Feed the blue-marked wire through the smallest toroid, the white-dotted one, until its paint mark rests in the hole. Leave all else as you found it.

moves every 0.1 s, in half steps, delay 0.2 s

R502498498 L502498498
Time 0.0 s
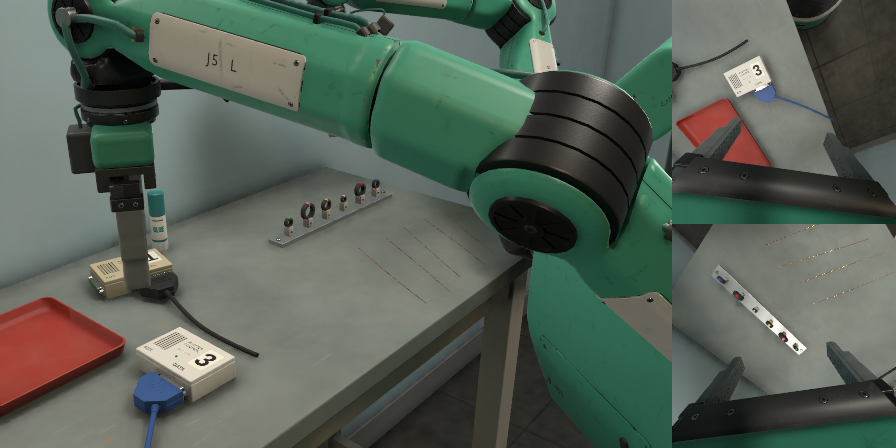C523 R497577533500600500526500403110e580539573 L455573402500600500526500403110e538538366

hold
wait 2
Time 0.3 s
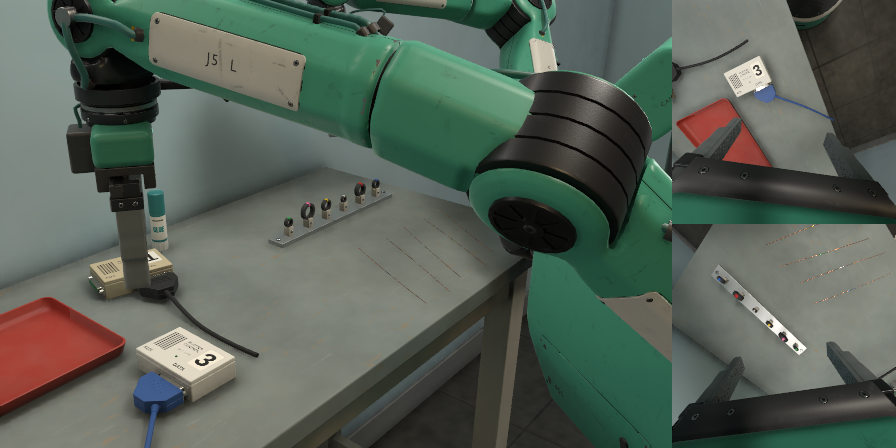C523 R497577533500600500526500403110e580539573 L455573402500600500526500403110e538538366

Re497494504 Le498494498
L504500499
Re497490505 Le497488493
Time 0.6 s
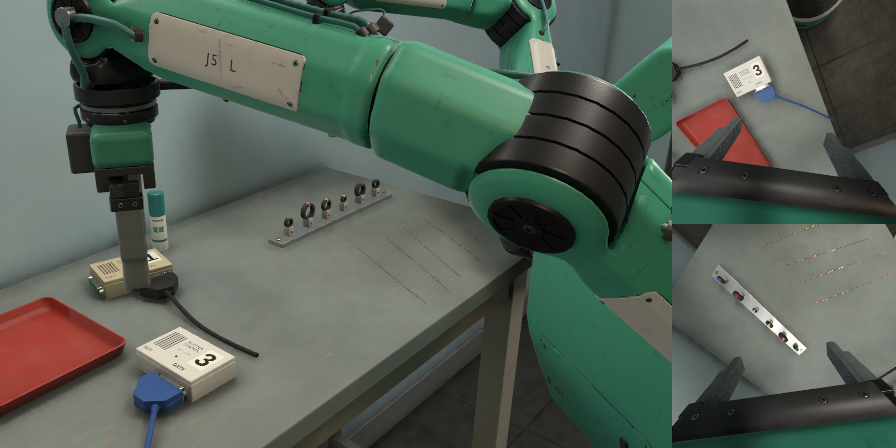C523 R497577533500600500526500403110e580539573 L455573402500600500526500403110e538537366

R502500498e497490505 L502500498e497488495
Re497486505 Le497484495
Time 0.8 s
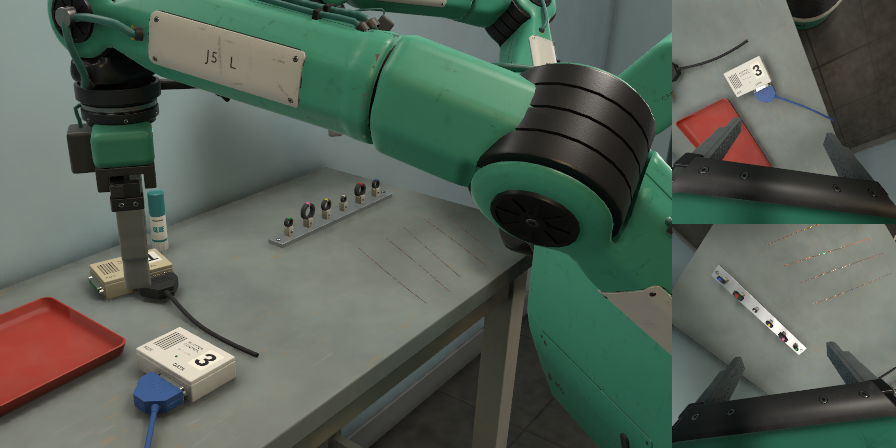C523 R497577533500600500526500403110e580538573 L455574402500600500526500404110e538536365

Re497488505 Le497486495
Re494486507 Le495484493
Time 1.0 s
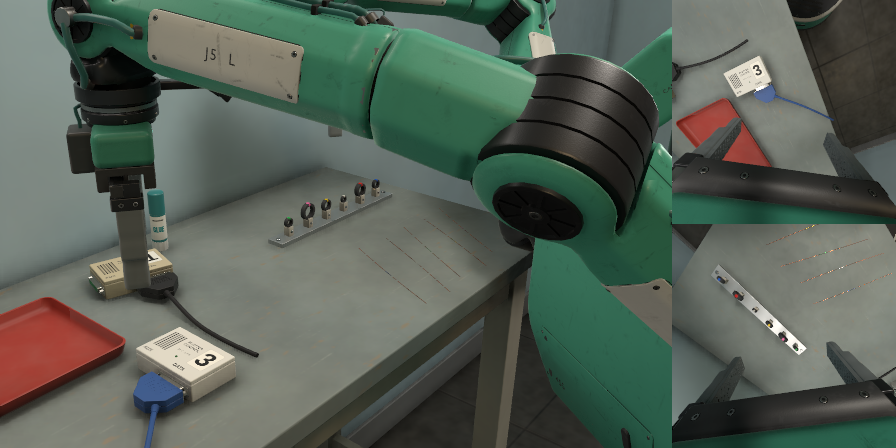C523 R497578533500600500526500403110e580537574 L455574402500600500526500404110e538534364

Re494484507 Le495482493
Re494482507 Le495480493
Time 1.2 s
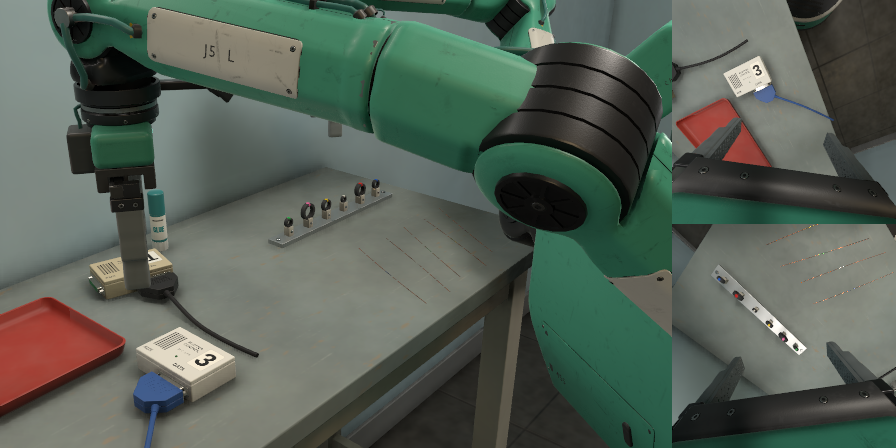C523 R497577533500600500526500403110e580535575 L455574402500600500526500403110e538532363

Re494482507 Le495478493
Re494480509 Le495476493
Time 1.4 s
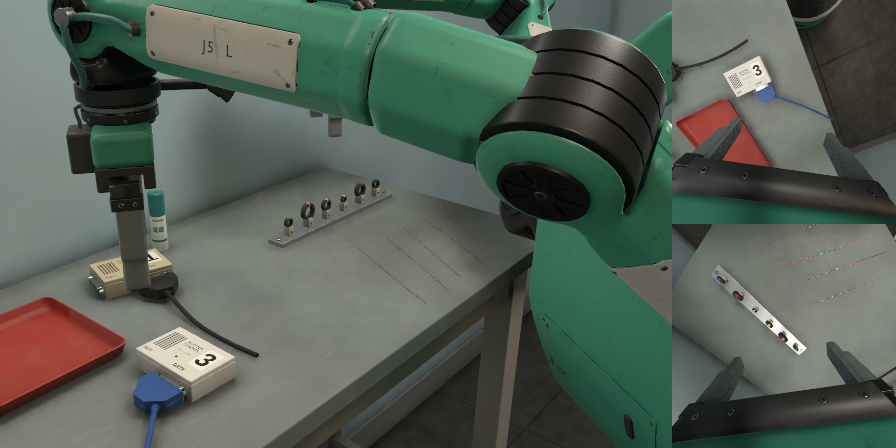C523 R497578533500600500526500403110e580534576 L455574402500600500526500403110e538529362

Re494478509 Le493476493
Re494478509 L502498498e493474493
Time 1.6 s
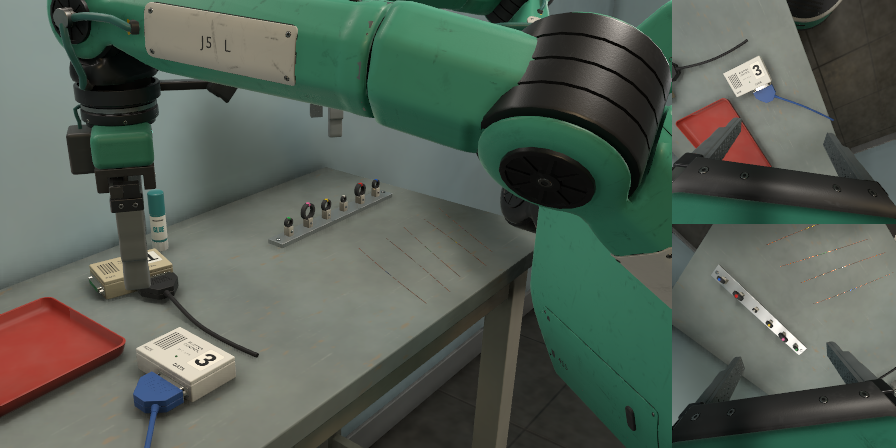C523 R497578533500600500526500403110e579532576 L455574402500600500526500404110e538527361

Re494476509 Le493472493
R505500497e494474509 Le493472493
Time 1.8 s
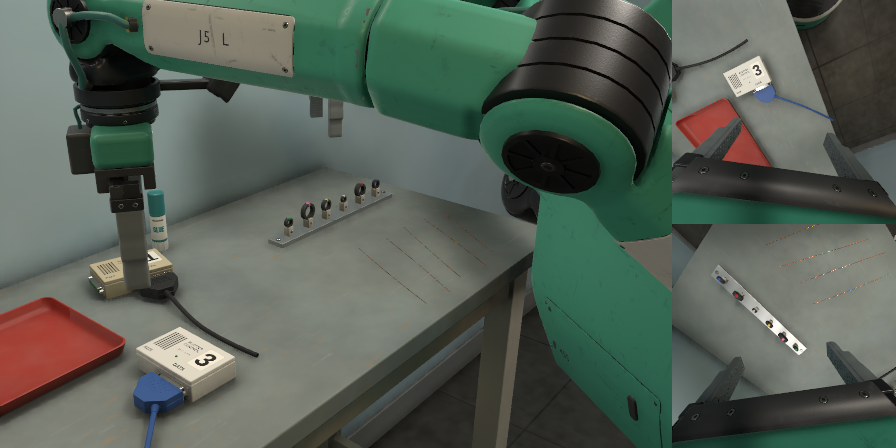C523 R497577533500600500526500403110e579529577 L455574402500600500526500403110e538524360

Re492474509 Le491472492
Re492474511 Le491472492
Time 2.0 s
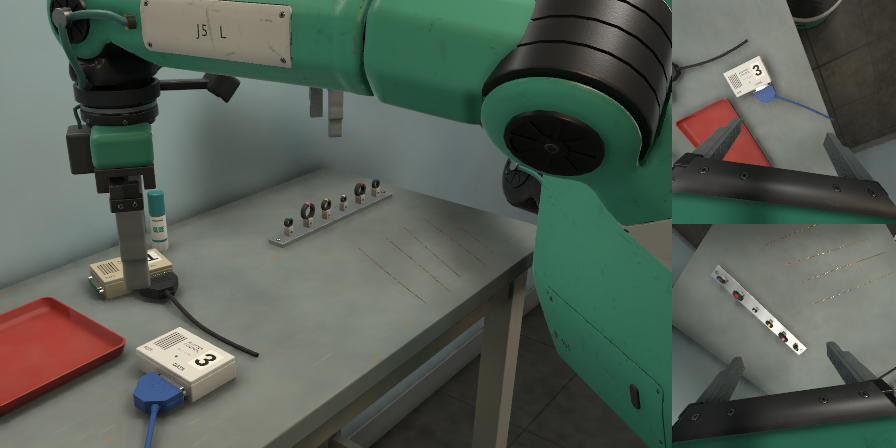C523 R497578533500600500526500403110e579526578 L455574402500600500526500403110e537520359

Re490472510 Le491470492
Re490470508 L502500498e491470494
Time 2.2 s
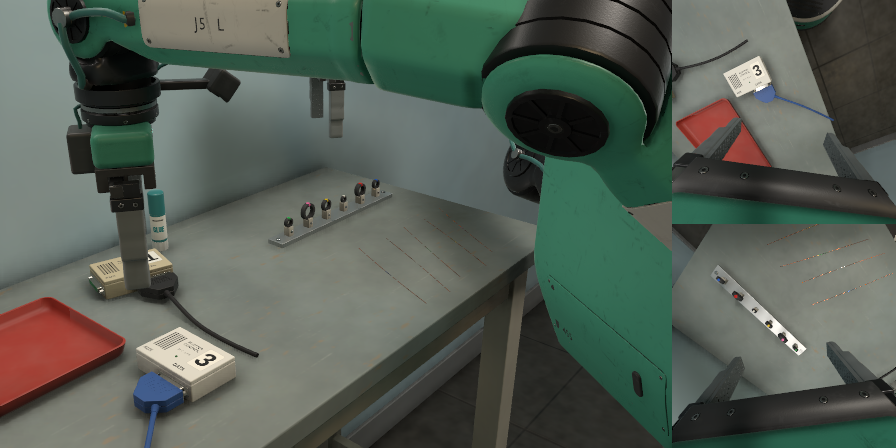C523 R497578533500600500526500403110e578524579 L455574402500600500526500404110e537517358

Re490470508 Le491470494
Re490470508 Le491470496
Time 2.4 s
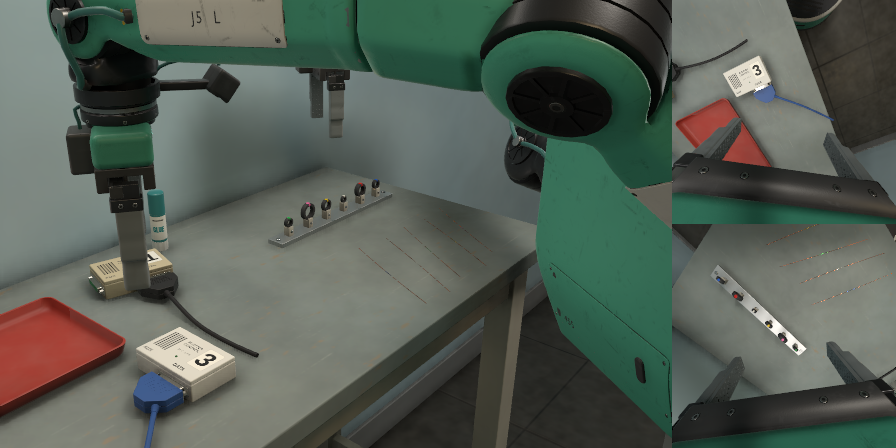C523 R497578533501600500526500403110e578521580 L455574402500600500526500403110e536513357

Re488470508 Le489472496
Re488470508 Le489472496
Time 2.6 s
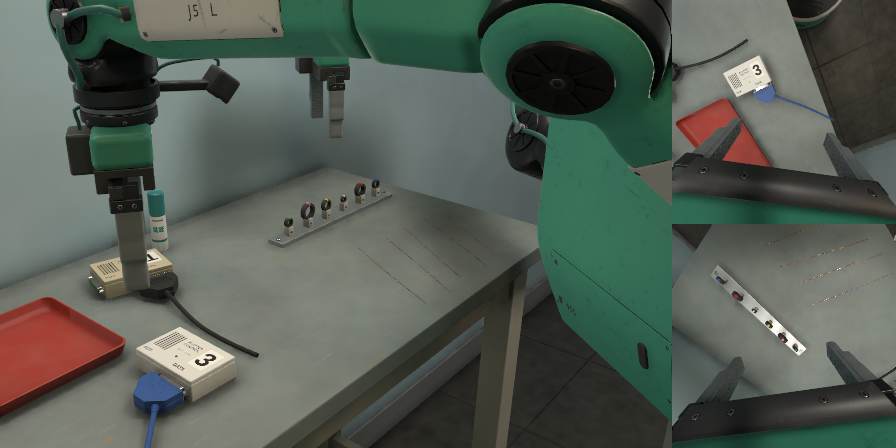C523 R497578533500600500526500403110e577517581 L455574402500600500526500404110e535510356

Re488470508 Le489472496
Re488468508 Le489472496
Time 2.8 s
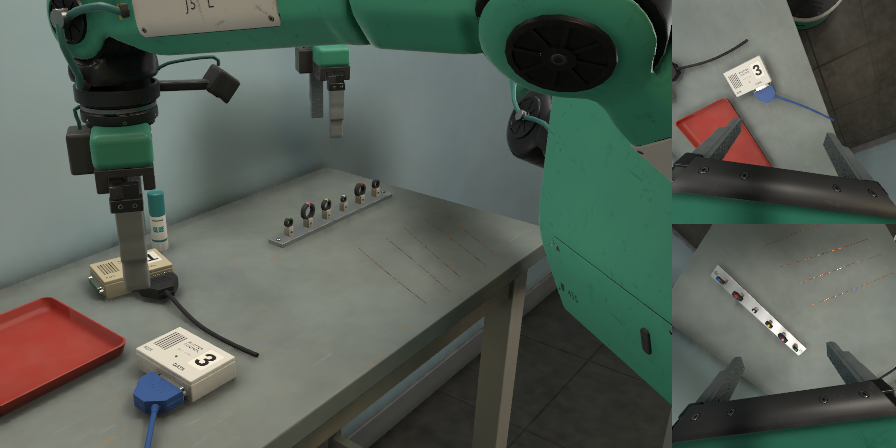C523 R497578533501600500526500403110e576514582 L455574402501600500526500403110e535507356

Re486468507 Le488472498
Re486468507 Le488472498
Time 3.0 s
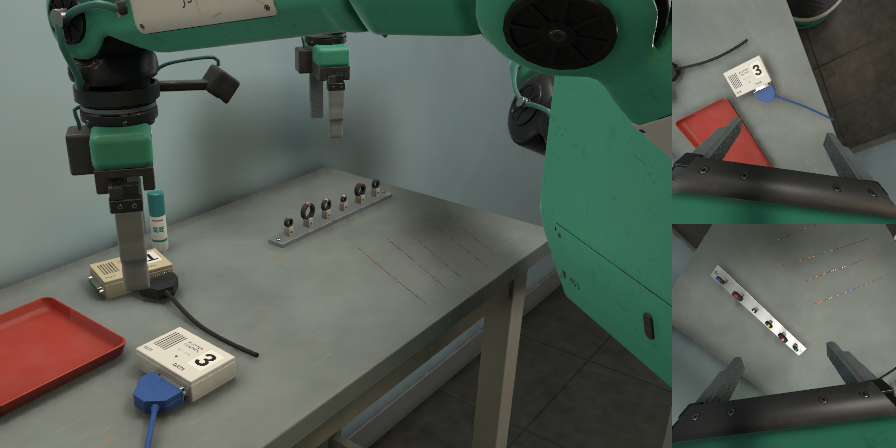C523 R497578533500600500526500403110e575511583 L455574402500600500526500403110e534503355

Re485468505 L500498498e488474500
R503496496e485468505 Le488474500
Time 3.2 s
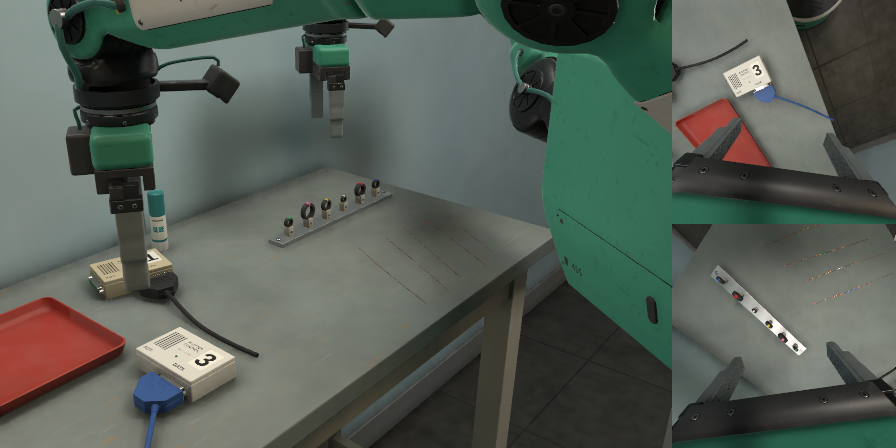C523 R497578533500600500526500403110e574507583 L455574402501600500526500404110e533500355

R503496496e485470505 Le488476500
Re485470505 Le488476500
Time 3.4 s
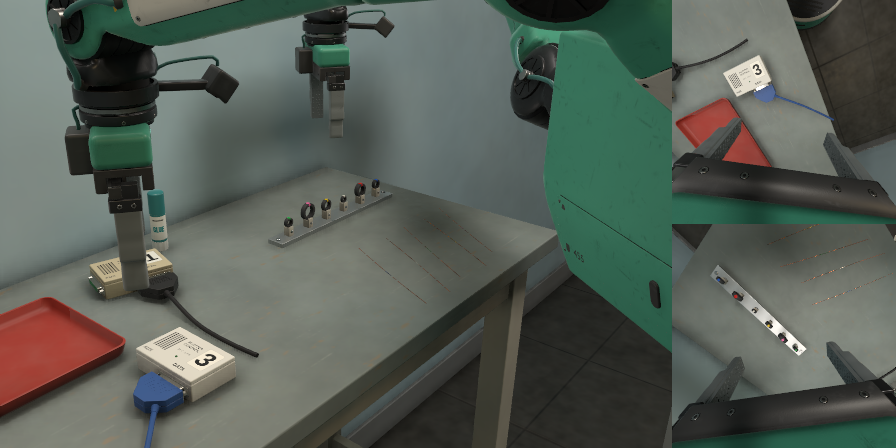C523 R497578533500600500526500403110e573504584 L455574402500600500526500403110e532497355

Re485472505 Le488476500
Re484472507 Le488476500
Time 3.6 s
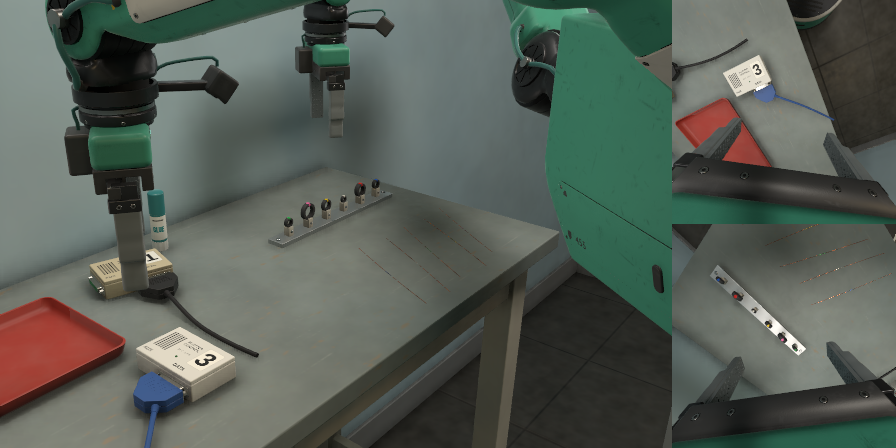C523 R497578533500600500526500403110e572500584 L455574402500600500526500403110e531494354

Re482472507 Le488478500
Re483472505 Le487478502
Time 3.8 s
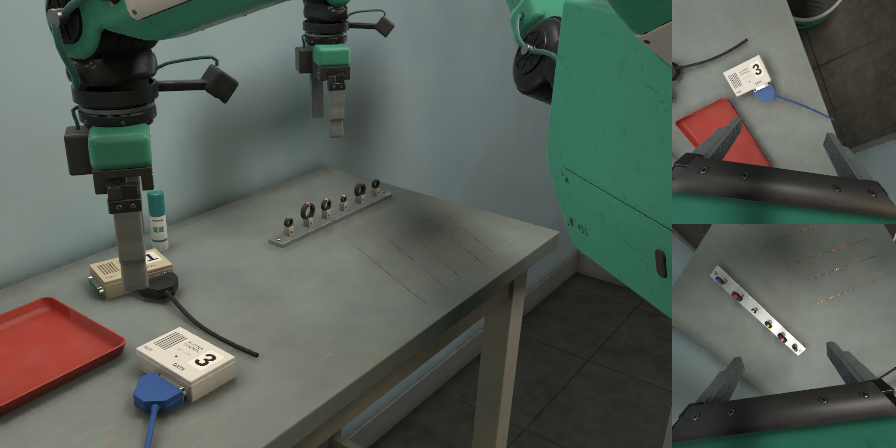C523 R497578533500600500525500403110e571497585 L455574402500600500526500403110e530491354

Re483474505 Le487478502
R504496499e482474507 Le487480502
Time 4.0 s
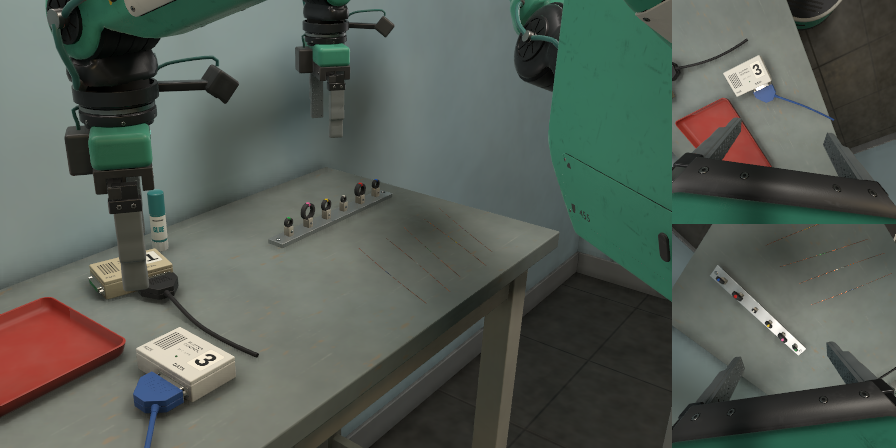C523 R497578533500600500526500403110e569494585 L455574402500600500526500404110e529489354

Re480474506 Le487478502
Re480474506 Le487478503
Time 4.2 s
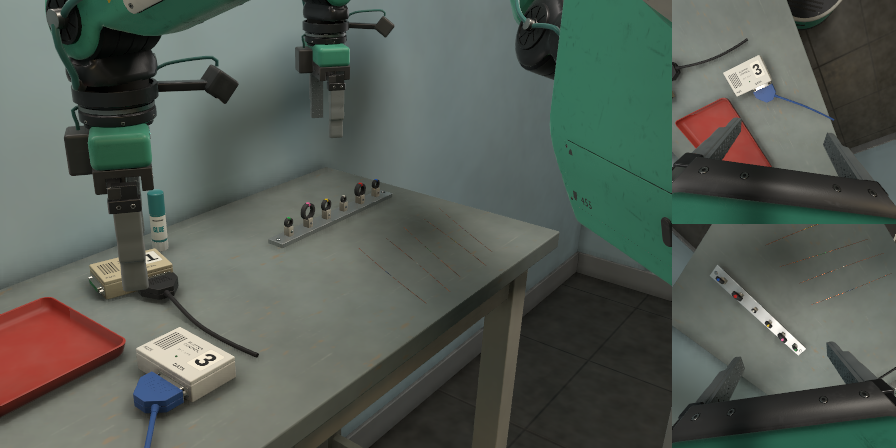C523 R497578533501600500525500403110e567491586 L455574402501600500526500404110e528486354

Re478476506 Le487480503
Re478478506 L502496498e487480503
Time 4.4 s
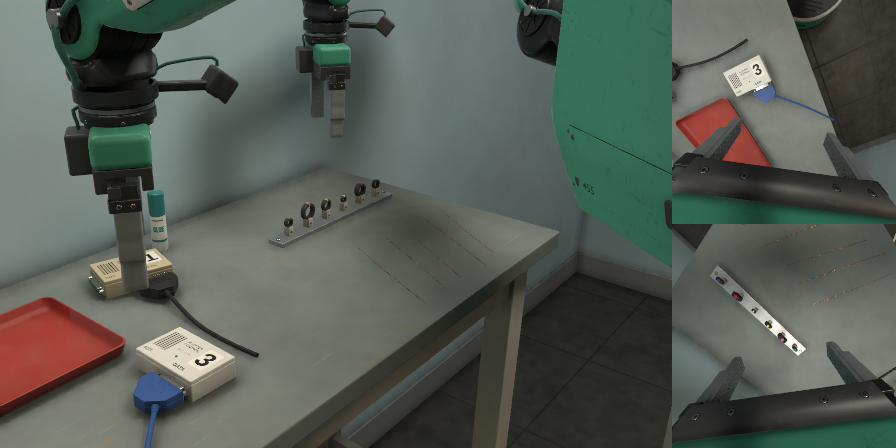C523 R497578533500600500525500403110e566488586 L455574402501600500526500403110e526484354

R503496496e480480506 L502496498e487480503
Re480480506 Le487482503
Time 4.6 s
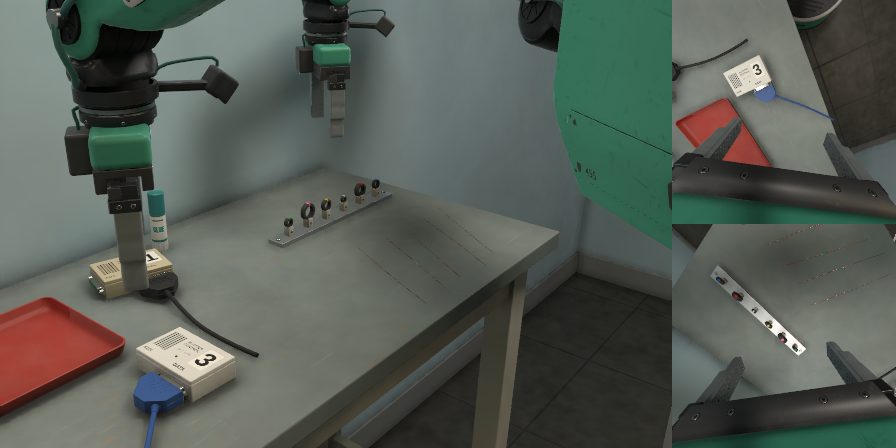C523 R497578533500600500525500403110e564485587 L455574402501600500526500403110e525481354

Re480482506 Le487482503
Re480484506 Le487482505
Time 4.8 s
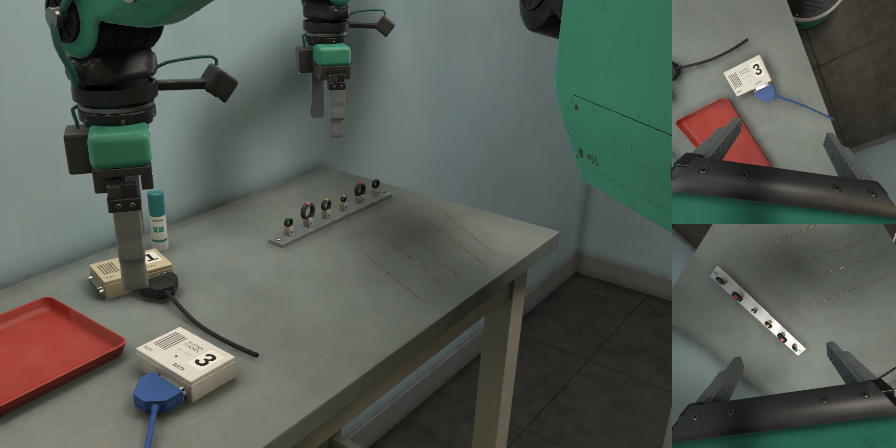C523 R497578533500600500525500403110e562483587 L455574402501600500526500404110e524479355

Re482486507 Le487484505
Re484490507 Le489486504
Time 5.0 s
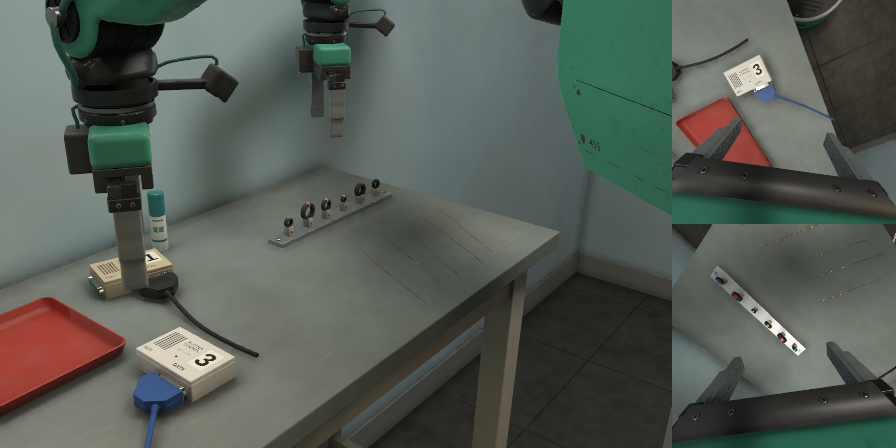C523 R497578533500600500525500403110e560481588 L455574402501600500526500403110e523476355

R504496499500498500500e487494505 Le491490504
Re489494506 Le491492504
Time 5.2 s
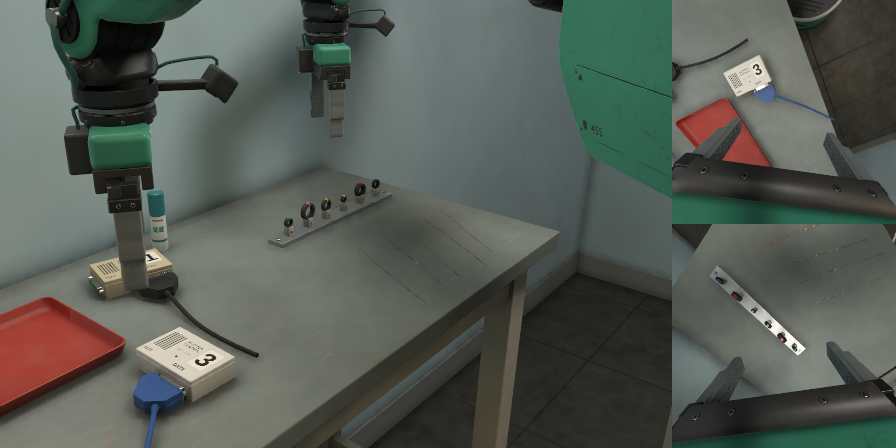C523 R497578533501600500525500403110e558479589 L455574402501600500526500404110e522475355

Re489496504 L502496498e491492504
Re489498504 Le493492505
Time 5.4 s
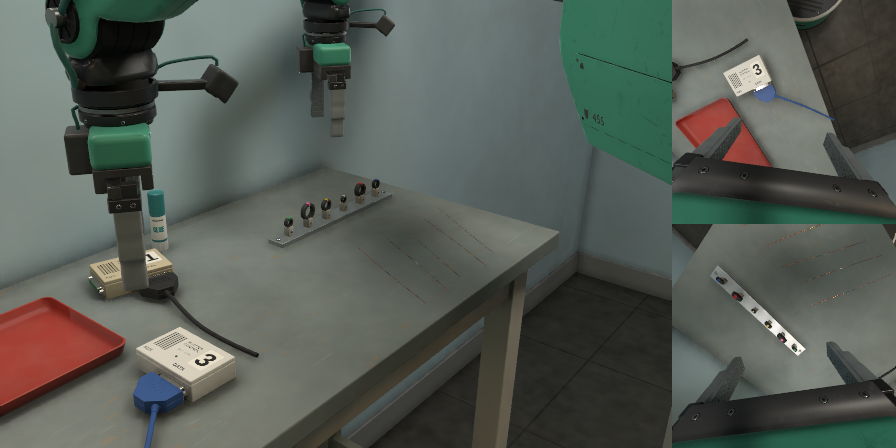C523 R497578533501600500526500404110e557478589 L455574402501600500526500404110e522473355

Re491500504 Le493496503
R502496498
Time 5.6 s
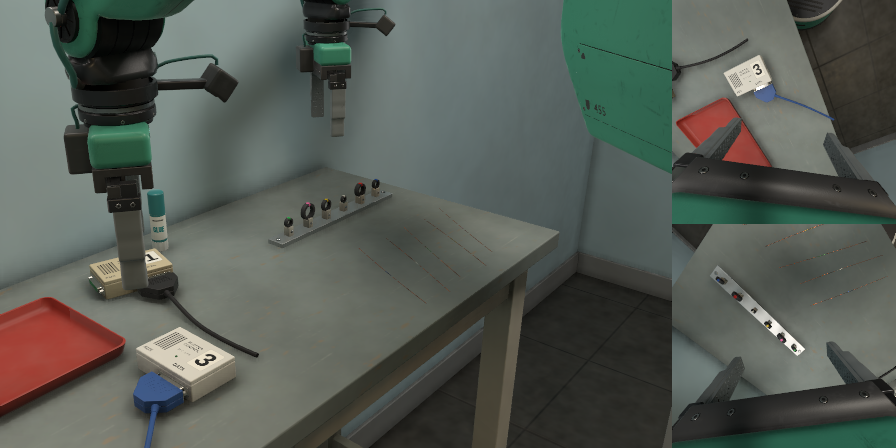C523 R497578533501600500526500404110e556477589 L455574402501600500526500404110e521472356

Re493500503 Le495498503
Re493500503 Le495498503
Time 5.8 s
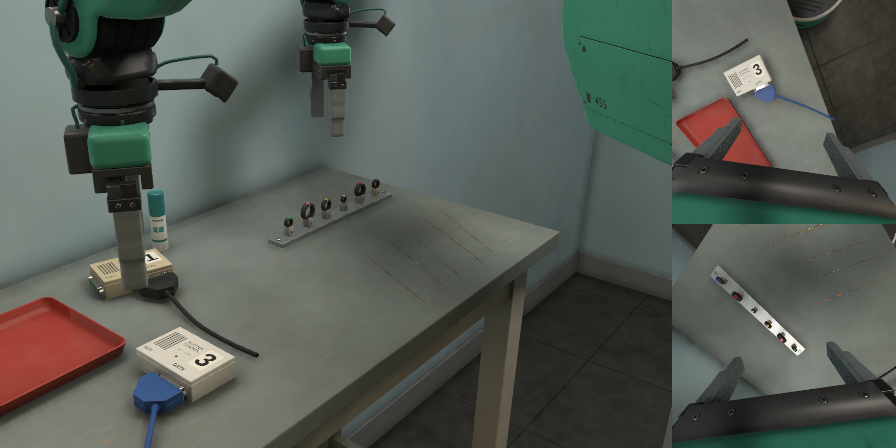C523 R497578533501600500526500403110e556477589 L455574402501600500526500403110e521471356

hold
Re497504504 Le495500503
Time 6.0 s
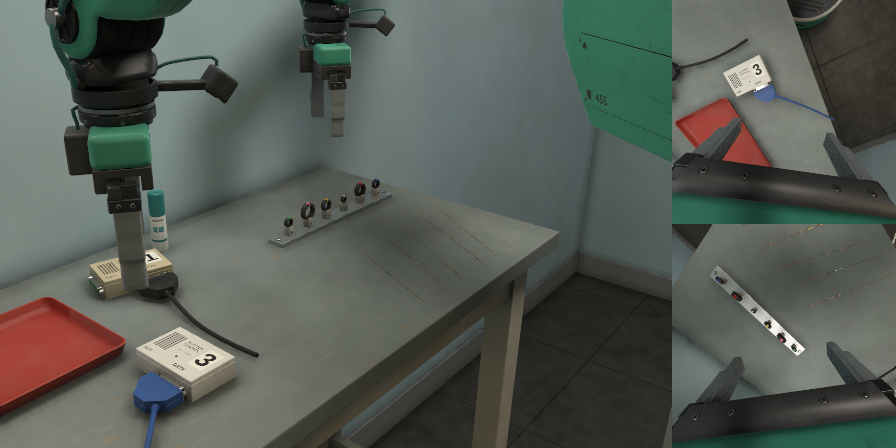C523 R497577533501600500526500404110e555476590 L455574402501600500526500403110e520471356

hold
hold
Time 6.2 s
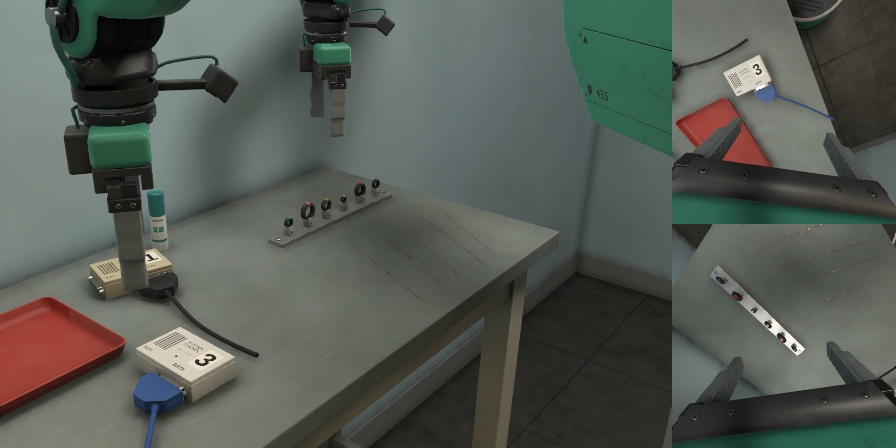C523 R497578533501600500526500404110e555476590 L455574402501600500526500403110e520470356

hold
hold
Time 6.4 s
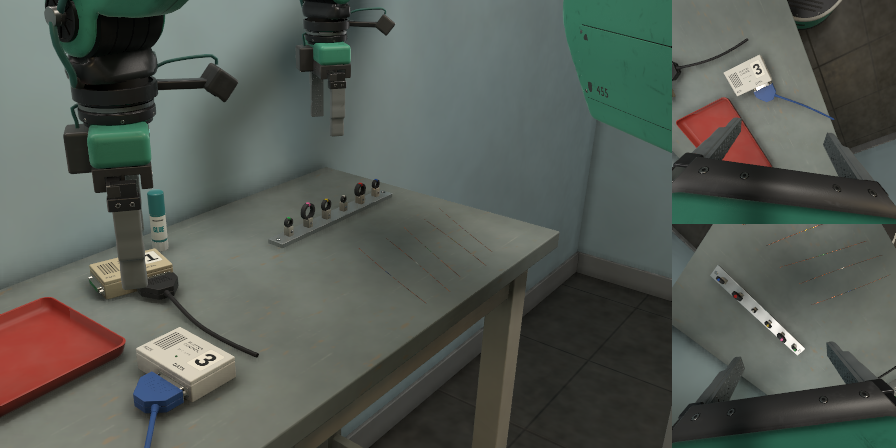C523 R497578533501600500526500403110e555476590 L455574402500600500526500404110e520470356

R509504487500510502460 L507496514502506500500e495514497
R515514475500520502460 L514496533502512500500e493524494
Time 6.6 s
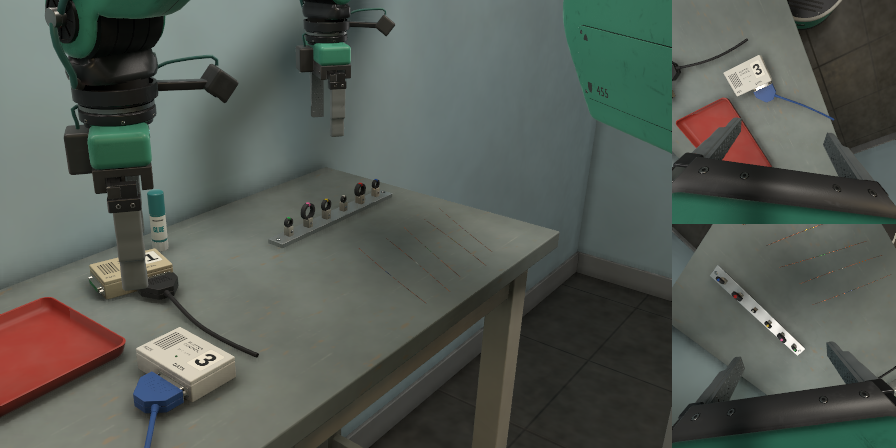C523 R497577533501600500526500403110e555476590 L455574402501600500526500404110e520470356

R521522466500528500460 L519498557504522501500e488534498
R524528460500534500500 L524498574504528501500e487532512
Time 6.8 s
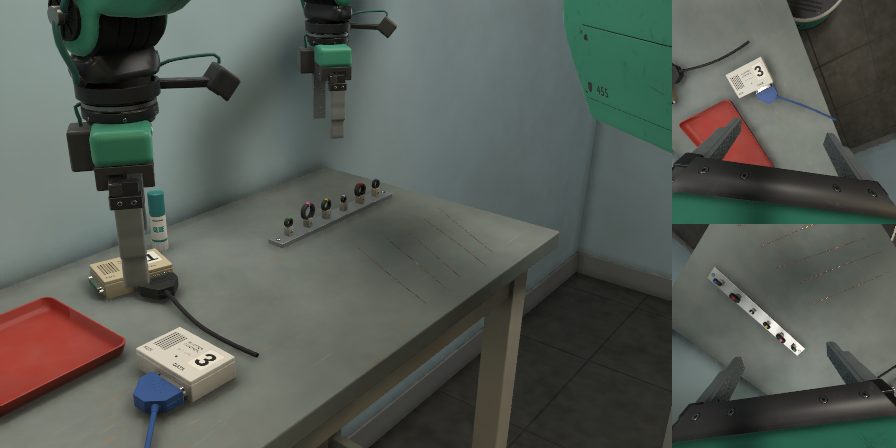C523 R499579531500600500519500402110e554478590 L456573406500600501522501403110e519472355

R527528459500536500500 L527498587506532501500
R529530459498536500460 L529498590506532501500
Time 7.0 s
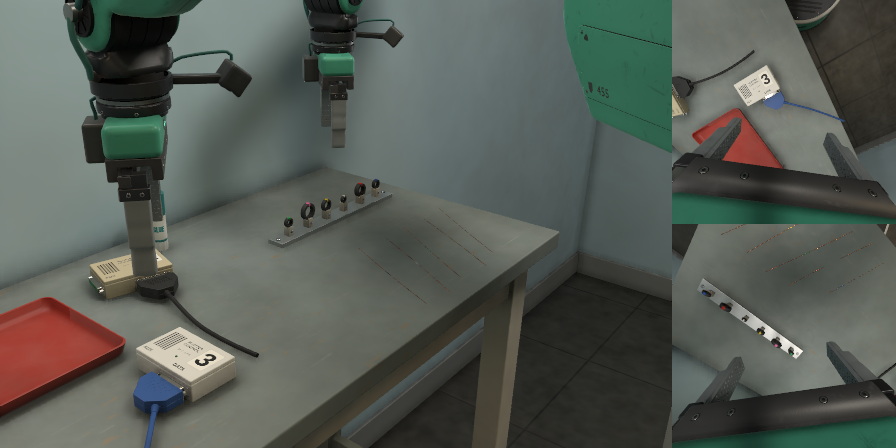C523 R501582527500600500507500400091e552484591 L458573413500600503512503401110e518475356

R525528458498536500468 L529498588506532501500
R527528457500536500500 L529498588506532501500e488514547
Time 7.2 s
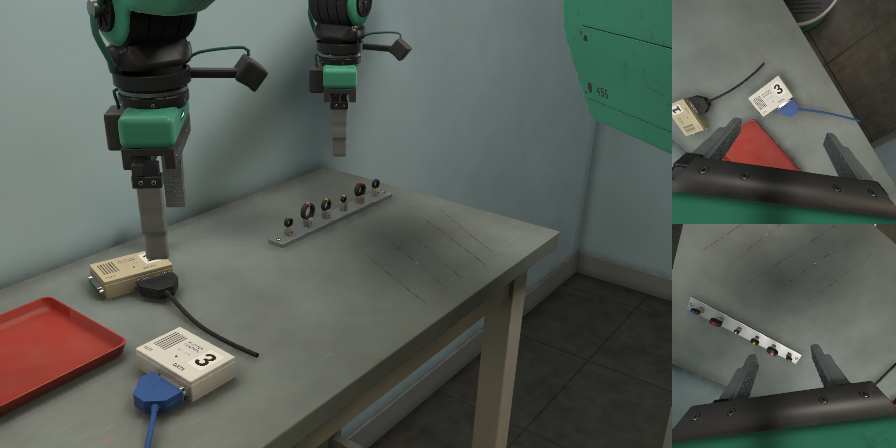C523 R503586523500600500494500400051e551490592 L460573423500600504500504400110e517477359

R527528457500536500500 L527498587506532501500e490514551
R525528456500536500500 L527496589506534501500e492516551
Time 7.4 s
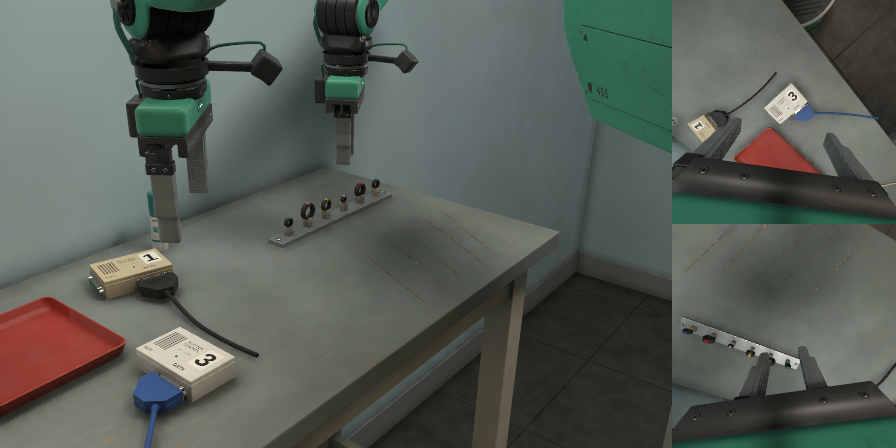C523 R506589518500600500481500402039e550500593 L463574432501600506488506401110e516478364

R525530456500536500500 L531498590506534501500e492522551
R525528456500536500500 L529498588508532502500e492524551
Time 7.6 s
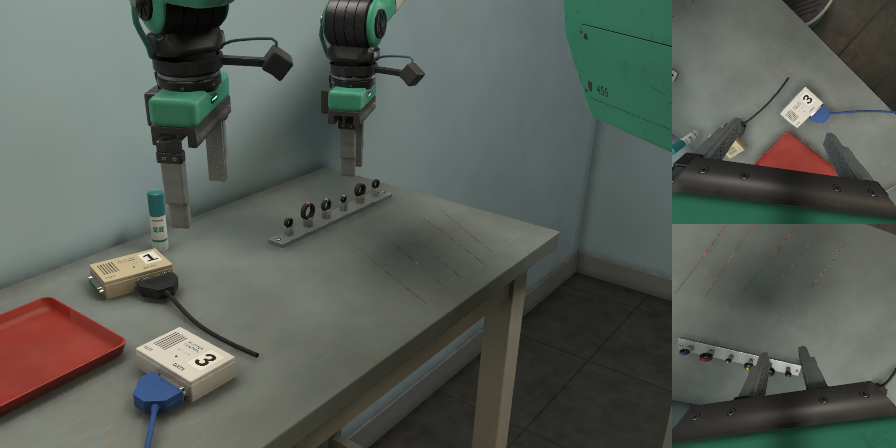C523 R508592514500600500468500405039e550510593 L466573442501600508476508403110e515479369

R527528457500536502500 L529498588508532502500e493524554
R527528457500536500500 L529498588506532501500e496524558
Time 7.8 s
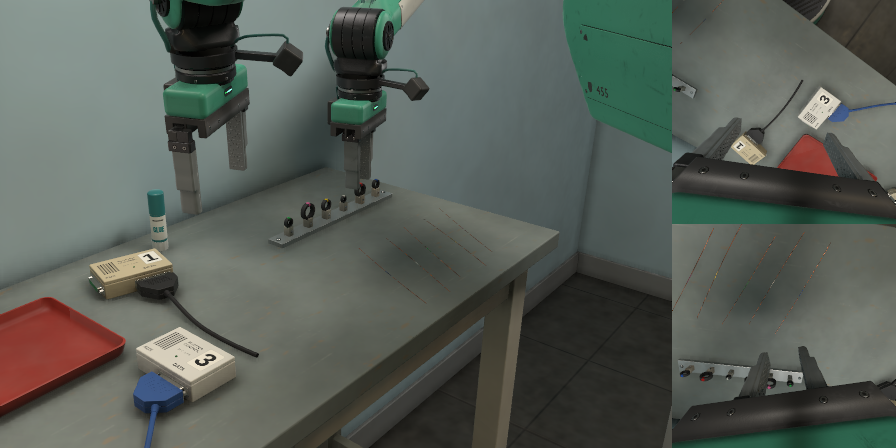C523 R511596510500600500455500410039e549521592 L468573452502599510465510407110e514481375

R527530457500536500500 L529498590506532501500e497526563
R525530458500536500500 L529498588506532501500e497540556
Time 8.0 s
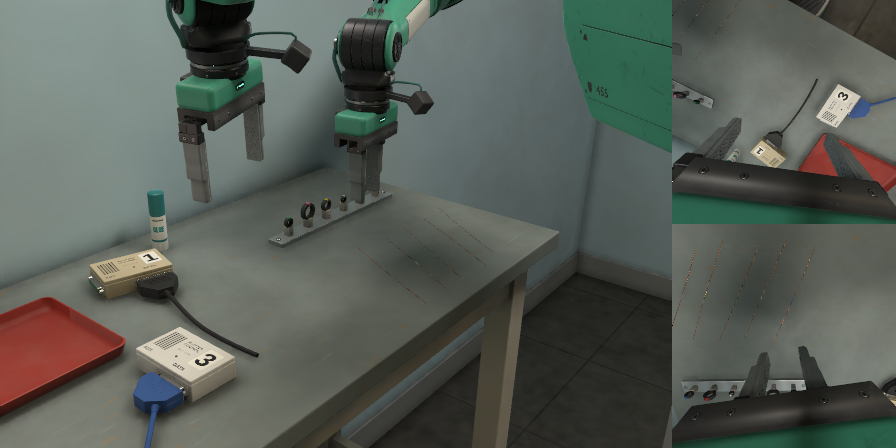C523 R513599505500600500444500417039e550530590 L471573461503599512454512412110e514483381

R525530458500536500500 L528496583506532501500e496552550
R525530458500536500500 L527498577506530501500e500546551
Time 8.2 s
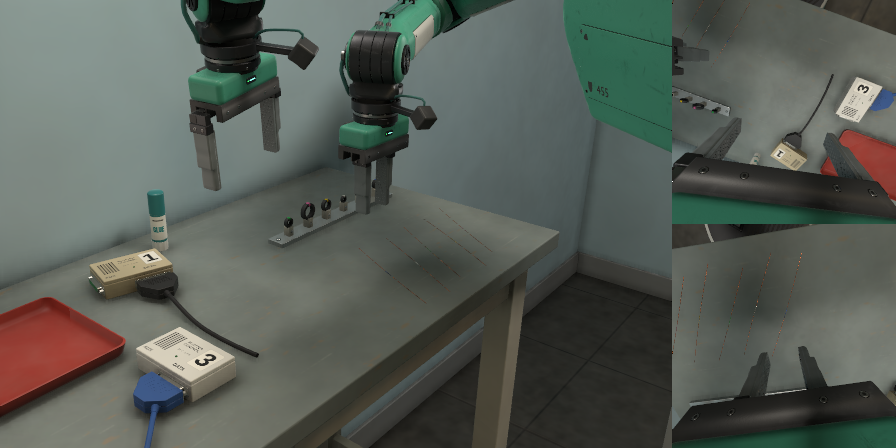C523 R516602501500600500434500425039e550539587 L474573470504599514444514418110e514486386

R525532458500536500500 L519498557506522501500
R524534460500534500500 L515498538504514501500
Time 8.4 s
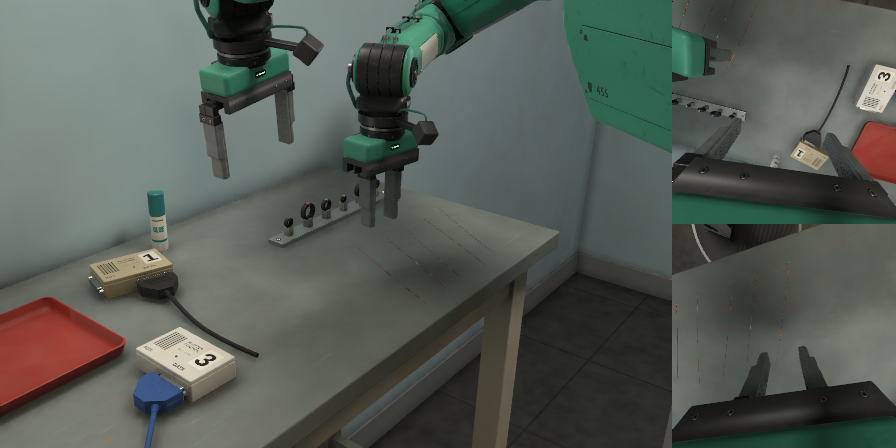C523 R518606497500600500424500435039e551548583 L476573479506599515435515426110e514491391

R524538464500530500500 L509498518
R519542469500526502500 L505498505
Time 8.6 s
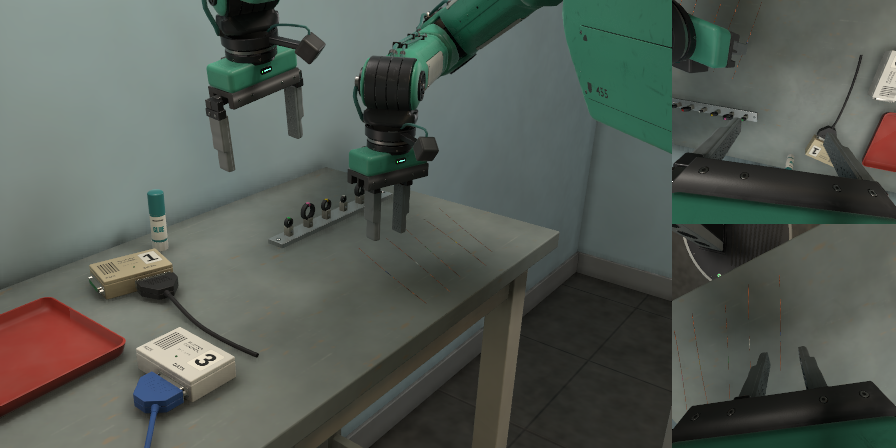C523 R520609494500600500418500443039e551552581 L477573483506599516431516429110e514492393

R513538478
R509528487500504500500
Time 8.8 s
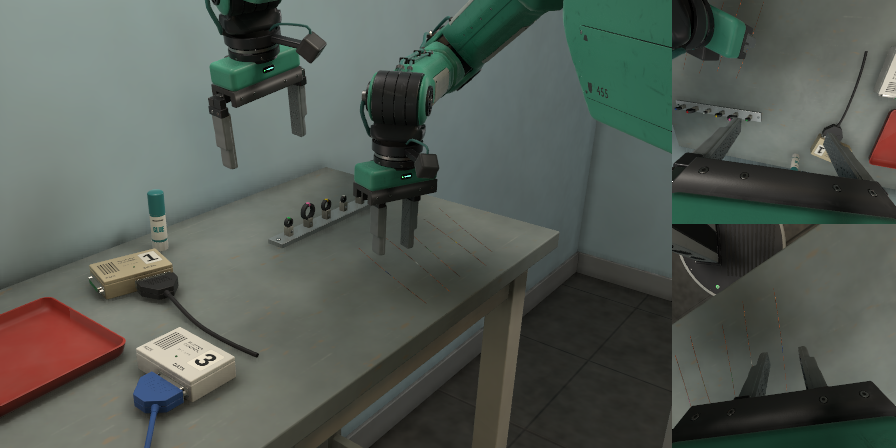C523 R523614489500600500411500454039e554562576 L478573484506598516430516430110e514493395

R505514497
R502504498
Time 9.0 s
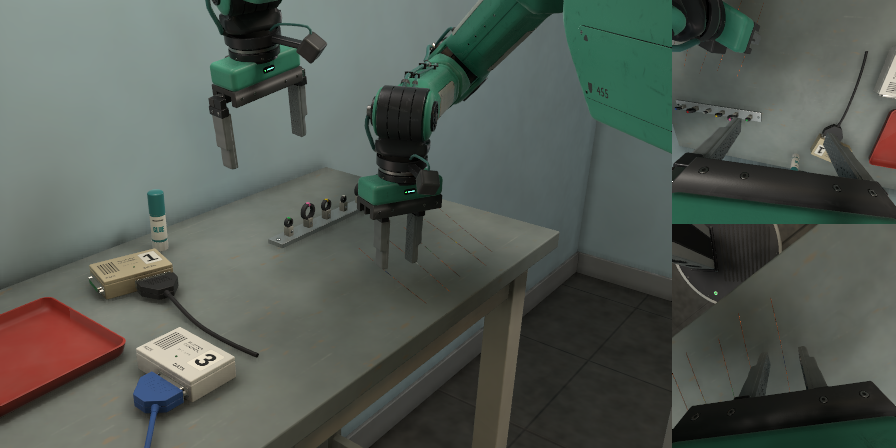C523 R523618488500600500411500455039e556564575 L478573484506598516430516430110e514493395

hold
hold
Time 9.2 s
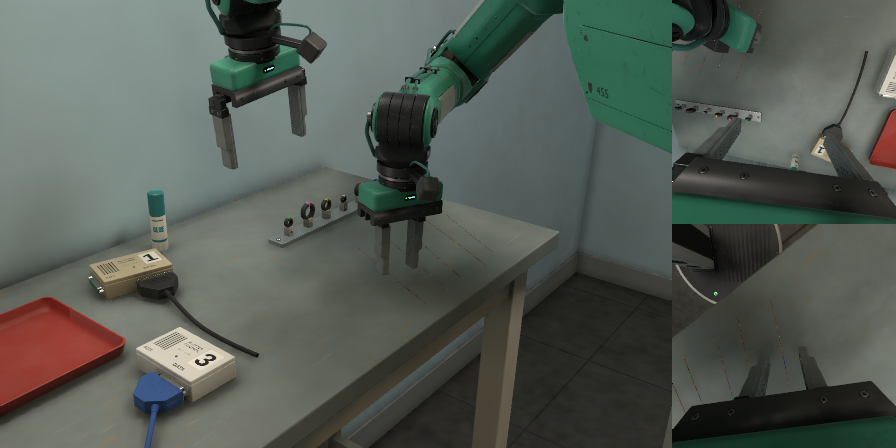C523 R523619488500600500410500455039e556564575 L478573484506598516430516430110e514493395

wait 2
R504496499 L505496497
R505496497 L505496497500502502500
L505496497
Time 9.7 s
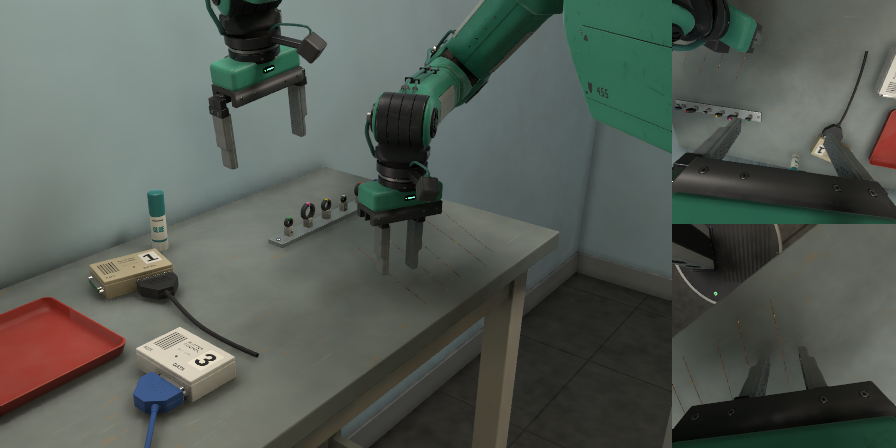C523 R523619488500600500411500455039e556564575 L478573484506598516430516430110e514493395

L505496497500500500500
hold
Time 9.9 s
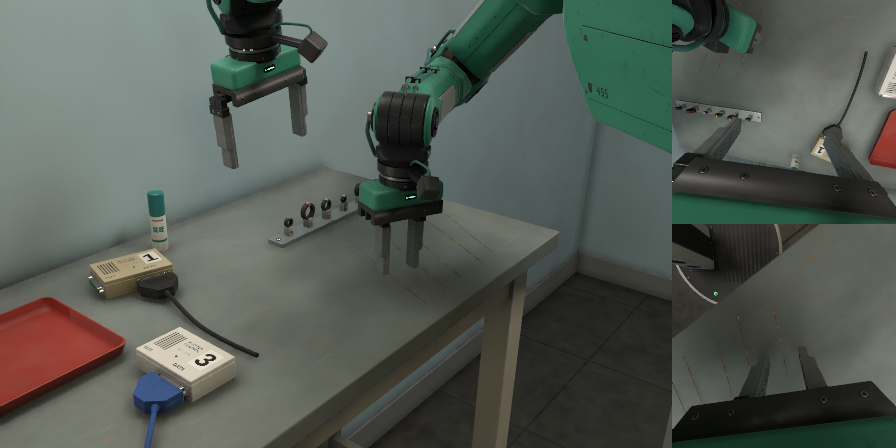C523 R524618488500600500411500455039e556565574 L478573484506599516430515431110e514493395

L502498498
R502500500500500500471
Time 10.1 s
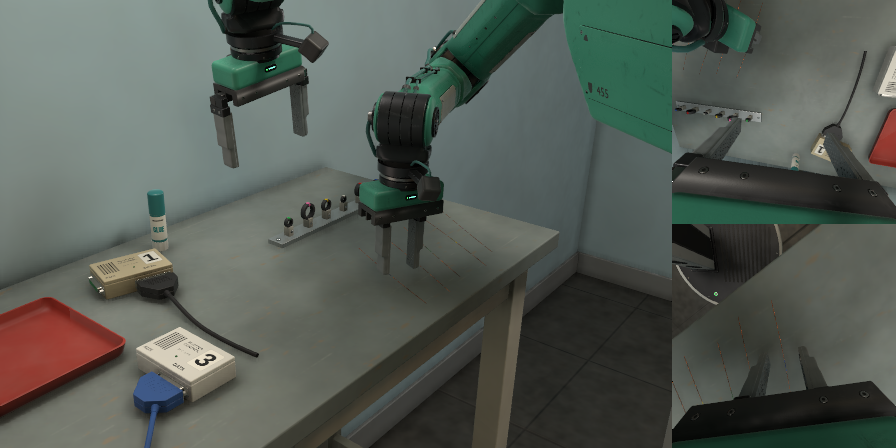C523 R524618488500600500411500455039e556565574 L478573484506599516430516430110e514493395

R504504503
R504508503
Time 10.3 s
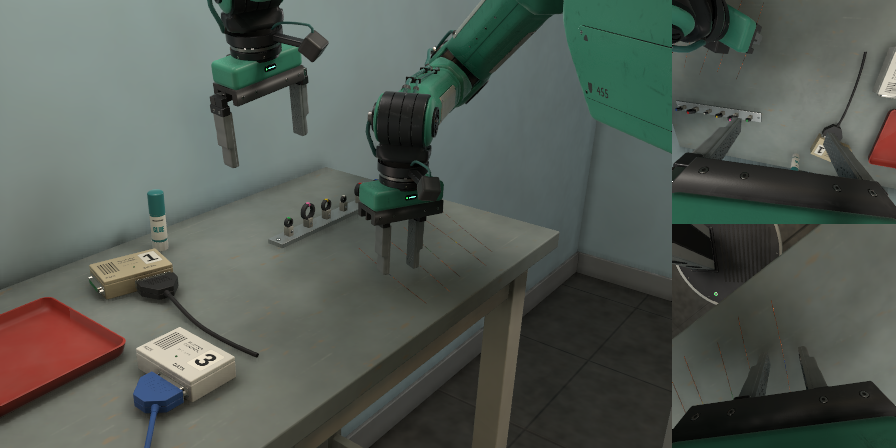C523 R524618488500600500411500455039e556564575 L478573484506599516430516430110e514493395

R504510503
R504510503
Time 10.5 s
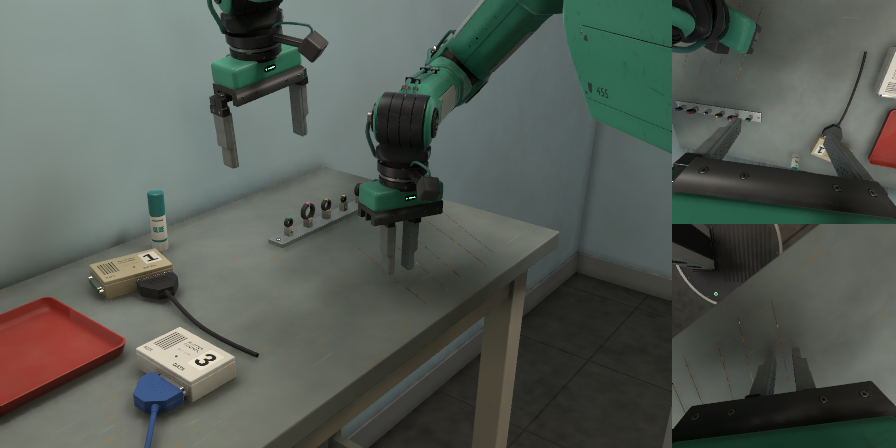C523 R524619488500600500411500455009e556564575 L478573484506599516430516430110e514493395

R503508505
R502508502
